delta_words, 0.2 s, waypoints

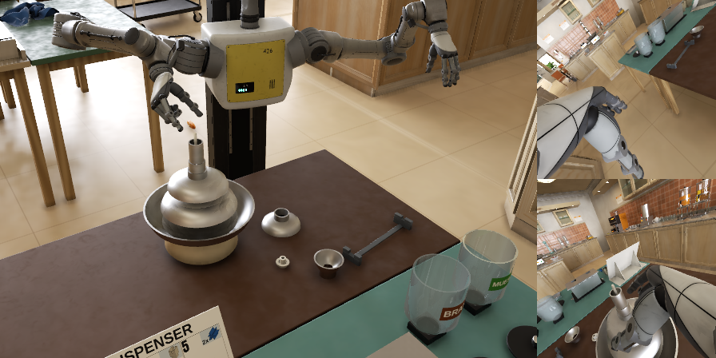R -196 664 1302, 70 63 -33, -43 0 -90, 58, tips 10 0 134, 17 101 136, 7 47 80, -11 44 71. L 603 728 1791, 0 100 0, -35 0 94, 104, tips 9 10 133, 25 -112 135, 7 -113 135, -11 -113 131. Base. Camera 1022, 1 55 84, 100 -2 0

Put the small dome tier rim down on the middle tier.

R right 47 up 1 away 30 tipaway 0 close 1t501500500i500500500m500500501r500500499 L near 1 B500501500
